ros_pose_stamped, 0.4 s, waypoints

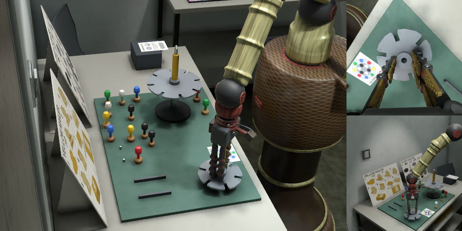R 507 361 70, 0 0 -100, 77 64 0, 36. Base. Camera 1054 1434 1146, -27 -76 -60, -95 31 4
pose: {position: {x: 0.5066, y: 0.3605, z: 0.0696}, orientation: {x: -0.422, y: -0.906, z: -0.001, w: 0.001}}
gripper: {position: 0.0362}
base: {forward: 0.0000, left: 0.0000, turn_left: 0.000}

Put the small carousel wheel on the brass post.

pose: {position: {x: 0.5145, y: 0.2500, z: 0.1832}, orientation: {x: -0.422, y: -0.906, z: 0.001, w: 0.002}}
gripper: {position: 0.0283}
base: {forward: 0.0001, left: 0.0001, turn_left: 0.000}
